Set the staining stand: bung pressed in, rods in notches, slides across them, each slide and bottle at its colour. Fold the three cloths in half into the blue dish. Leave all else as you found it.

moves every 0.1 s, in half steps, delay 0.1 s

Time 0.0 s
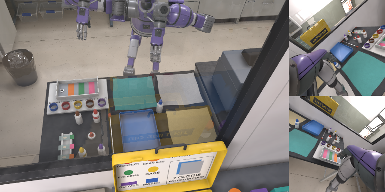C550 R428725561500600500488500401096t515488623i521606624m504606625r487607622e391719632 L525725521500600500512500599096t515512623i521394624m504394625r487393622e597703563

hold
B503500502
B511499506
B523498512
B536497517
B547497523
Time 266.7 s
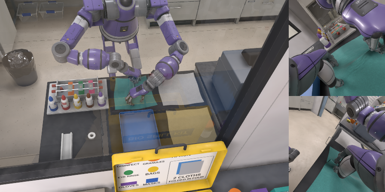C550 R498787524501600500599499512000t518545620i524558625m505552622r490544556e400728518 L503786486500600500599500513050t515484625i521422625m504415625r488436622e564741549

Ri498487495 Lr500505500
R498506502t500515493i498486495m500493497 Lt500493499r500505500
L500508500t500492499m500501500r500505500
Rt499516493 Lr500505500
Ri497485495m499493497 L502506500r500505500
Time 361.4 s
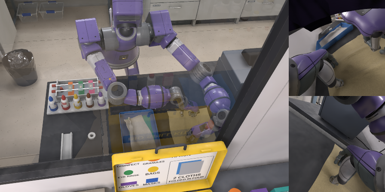C550 R576787464500600500599500514031t515521624i523566624m506568623r490540563e480732451 L582787425500600499599500514051t514484625i521418625m504419625r487442622e588735494

Rt502519494i499490498m500490498r500500497 Lr500506500
Rt501509498i499491499m500491499r500500497 Lt500493499i500501500r500506500
R498506498t500506499i499491499m500493499r500501497 Lt500495500i501500500m500500501r500506500
Rt500505499i499492498m500494499 Lt500496500
R498508498t501507498i499490498m500494499r500501498 Lt500496500
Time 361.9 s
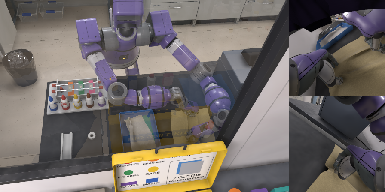C550 R577787464501600500599499514000t517546618i522555623m506554621r490541559e480732451 L582787425500600499599500514044t515477624i521418625m504419625r487452622e588735494

R496510498t501509497i499489497m500494499r500501498 Lt500495500
Ri499489497m500494499 Li499500500
Rt501511496i499488496m499494498r500501499 Lt500495500
R496510498i498487496m499494498 Lt500494500
Rt501512495m500494498 Lt500493500
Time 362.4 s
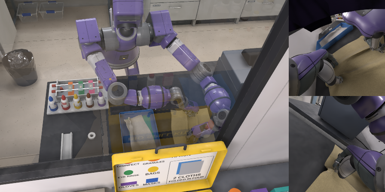C550 R578787464501600500599499514000t517546619i523553624m505550621r490543556e480732451 L582786425500600499599500514043t515476625i521418625m504419626r487453622e588735494

Rt501513494i497487495m500494497 Lt500492499
Ri497486494m500493497 Lt500491499
R496510500t501514494 L498508500t500491499m500501500
Lt500492499
Ri498485494 Lt500492499
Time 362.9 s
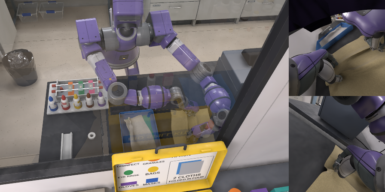C550 R578787464501600500599499514000t517546620i522553625m506547622r490543556e480732451 L583786425501600499599500514039t515472625i521418625m504418626r487453622e588735494

R496508498t501515493m499494497 Lt500491499
Rm499493497
Rt501516493i494487495 Lt500490499
R496510502 L498506500t500490498
Rt501518492i495486495m498493497 Lt500489498
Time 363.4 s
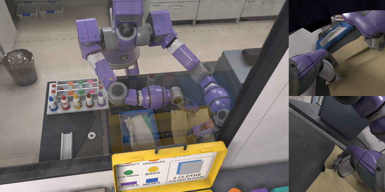C550 R577787464501600501599499514000t517545621i523551625m507546622r490543556e480732451 L583786425501600500599499514036t515470626i521418625m504419626r487453622e588735494

R498510492i497484493 L498508500t500491499
R500508494t501520491m498493496
Rt501521490 L500508500t500495500
Ri494485493m498492495 Lt500493499m500499500
hold
